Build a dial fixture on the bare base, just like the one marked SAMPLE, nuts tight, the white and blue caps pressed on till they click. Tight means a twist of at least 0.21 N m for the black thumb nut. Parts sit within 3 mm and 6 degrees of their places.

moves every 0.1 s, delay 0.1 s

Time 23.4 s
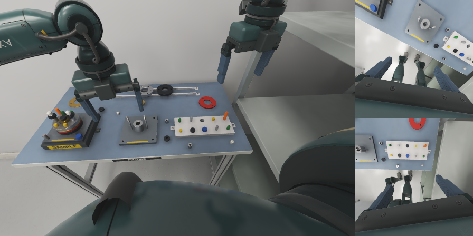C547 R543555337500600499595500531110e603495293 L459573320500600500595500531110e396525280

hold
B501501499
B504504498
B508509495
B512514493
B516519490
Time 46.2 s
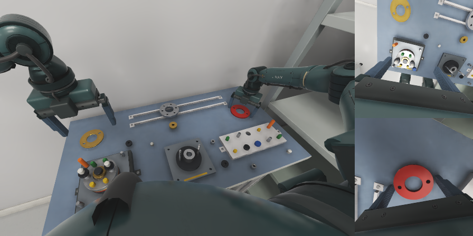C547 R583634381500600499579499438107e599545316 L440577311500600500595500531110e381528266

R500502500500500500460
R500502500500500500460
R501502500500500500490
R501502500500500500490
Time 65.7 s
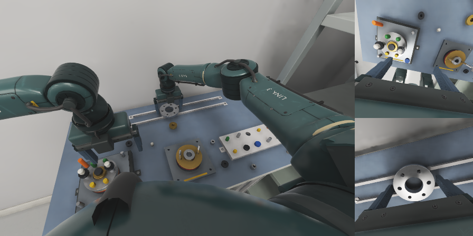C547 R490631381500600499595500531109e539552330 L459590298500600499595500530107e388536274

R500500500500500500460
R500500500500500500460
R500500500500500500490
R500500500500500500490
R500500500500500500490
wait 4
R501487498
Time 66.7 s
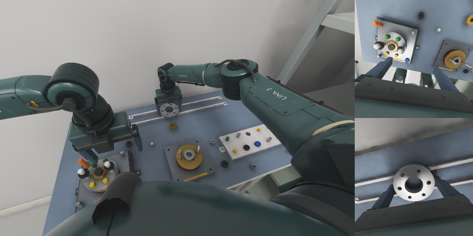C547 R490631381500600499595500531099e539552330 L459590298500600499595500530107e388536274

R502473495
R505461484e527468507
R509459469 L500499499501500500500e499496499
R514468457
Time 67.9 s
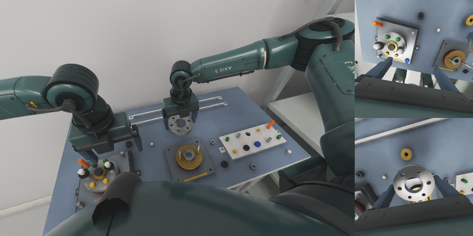C547 R504608337500600500595500531099e575530328 L459590298500600500595500530107e388536274

R515488451e514491493
R512492461e509494495
R508498473e505497497
R504504485
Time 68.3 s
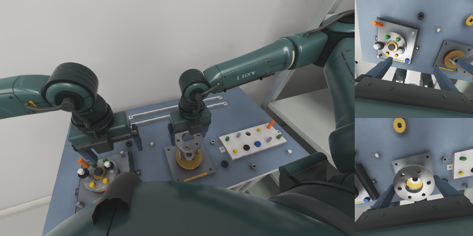C547 R510604317501600500595500531099e581527325 L459589298500600500595500530107e388536274

R502506494
R500503498
hold
hold
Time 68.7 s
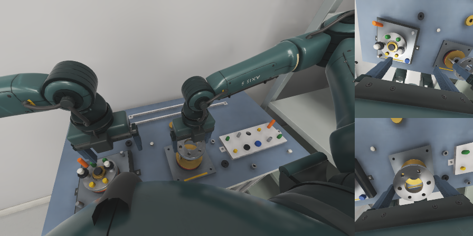C547 R511606313501600499595500531099e581527325 L459589298500600500595500530107e388535274

R500498500
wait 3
R500501501
R500504501
R500507501
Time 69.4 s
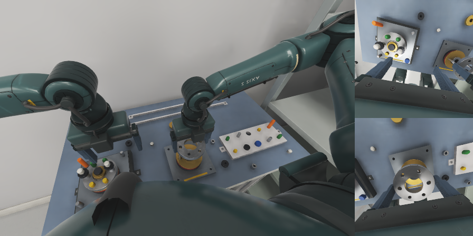C547 R511606314501600499595500531099e581527325 L459589298500600500595500530107e388535274

R499509500
R500513499
R500517499
R500520500
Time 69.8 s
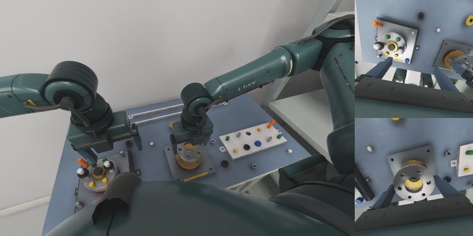C547 R511611314501600499595500531099e580530326 L459589298500600500595500530107e388535274

R500520500
R500516500
R500511500
R500508500
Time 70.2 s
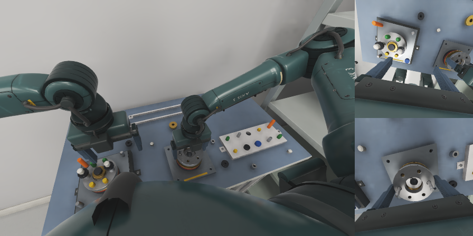C547 R511620314501600499595500531099e579535327 L459589298500600500595500530107e388535274

R500508499
R500505499
hold
hold
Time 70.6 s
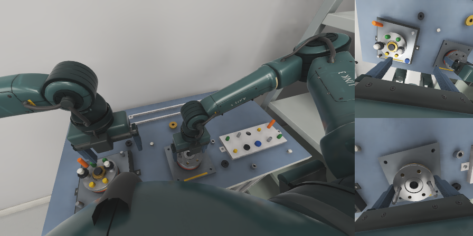C547 R511623314501600499595500531099e578537327 L459589298500600500595500530107e388535274

R500501500500500500514
R500501500500500500508
hold
hold
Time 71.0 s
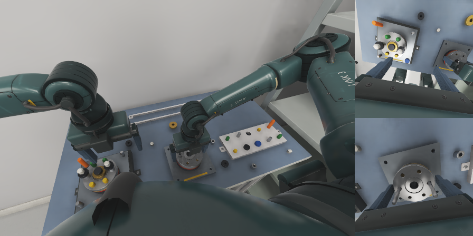C547 R511623314500600499595500531107e578537328 L459589298500600500595500530107e388535274

hold
hold
R500486500e500489499
R500472501
R498459506500498500500
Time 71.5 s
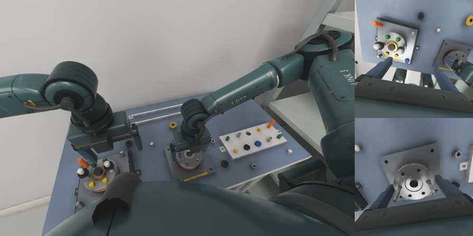C547 R511620314501600499595500531107e578536327 L459589298500600500595500530107e388535274

R495457513500495500460
R489465527500490500460
R484482540500486500460
R482498547500483499460
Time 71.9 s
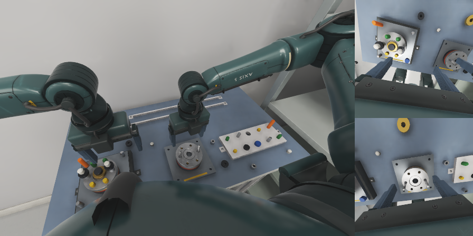C547 R508605322500600499591500540090e580527326 L459589298500600500595500530107e388535274

R481508548500482500466e477505508
R481514549500482500500
R482516548500483500500
R484522543500485500500
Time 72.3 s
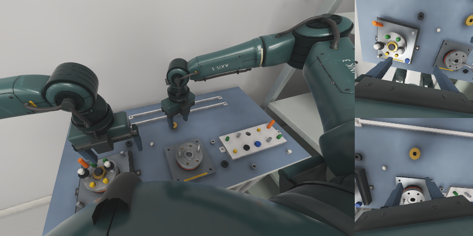C547 R500609342501600499578500562054e571529329 L459589298500600500595500530107e388535274

R486528535501487500500
R491529522501492500500
R496526512501496500500
R499519505
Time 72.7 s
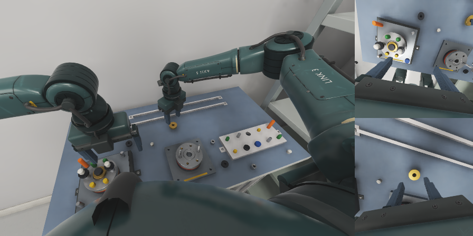C547 R495619354501600498568501573051e562537331 L459589298500600500595500530107e388535274

R500513501
R500506500
hold
hold
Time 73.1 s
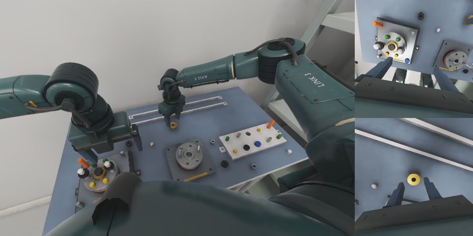C547 R495624355501600499567500574051e560540332 L459589298500600500595500530107e388535274

R500500500
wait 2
R499509500
R499518499
R499520499500499500500
R499514500
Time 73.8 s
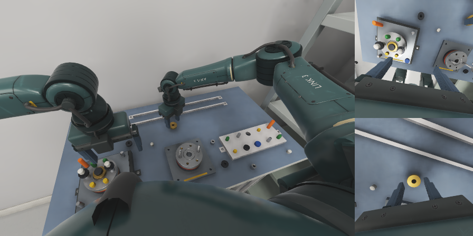C547 R495628355501600499567500574051e559542332 L459589298500600500595500530107e388535274

R500508500
hold
hold
R500500499500500500460
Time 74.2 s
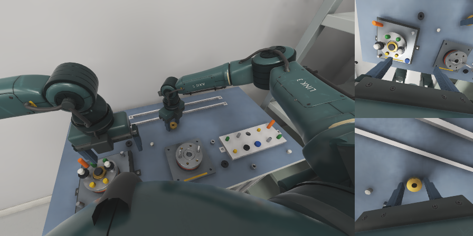C547 R495631355501600499567500574051e558545332 L459589298500600500595500530107e388535274

R500500500500500500460
R500500500500500500460
R500500500500500500462
hold
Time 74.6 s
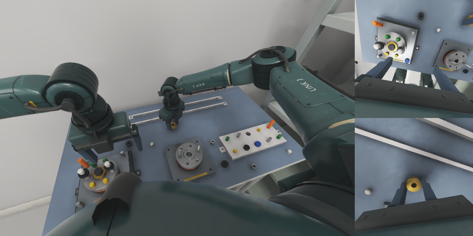C547 R495631355501600499567500574037e558545332 L459589298500600500595500530107e388535274

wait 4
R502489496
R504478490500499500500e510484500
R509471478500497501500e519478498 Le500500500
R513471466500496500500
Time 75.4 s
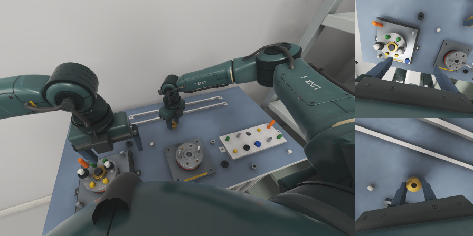C547 R495627353501600499566500575037e561541331 L459589298500600500595500530107e388535274

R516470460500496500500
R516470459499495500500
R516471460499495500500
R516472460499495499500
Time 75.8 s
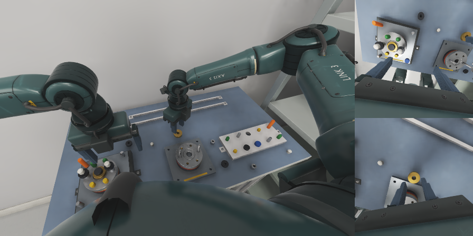C547 R501615338500600500562500579038e571533329 L459589298500600500595500530107e388535274

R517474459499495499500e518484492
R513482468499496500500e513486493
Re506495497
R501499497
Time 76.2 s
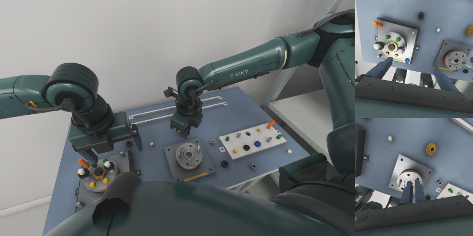C547 R508605323500600500556500583004e579527326 L459589298500600500595500530107e388535274

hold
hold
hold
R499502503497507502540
